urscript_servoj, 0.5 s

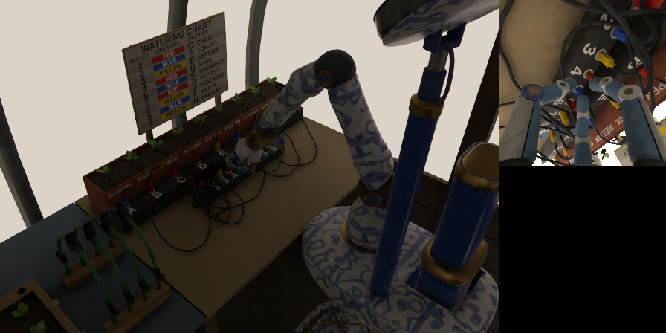R joints -14 21 -10 125 16 3 -10, 555 34 86, 52 0 -86, 86 0 52, 21, tips 0 -19 147, 16 9 147, -16 9 147. Torso joints 489. Base. Camera -322 887 1037, 55 -57 -62, -73 -68 -1
servoj([-0.2507, 0.3735, -0.1796, 2.1810, 0.2751, 0.0527, -0.1724])
rq_move(217)
set_thumb([0.000, -0.019, 0.147])
set_index([0.016, 0.009, 0.147])
set_middle([-0.016, 0.009, 0.147])
set_torso([0.489])
set_base([0.000, 0.000, 0.0000])

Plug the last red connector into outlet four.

servoj([-0.2431, 0.3899, -0.1675, 2.1739, 0.2764, 0.0328, -0.1712])
set_thumb([0.000, -0.019, 0.146])
set_base([0.000, 0.000, -0.0003])
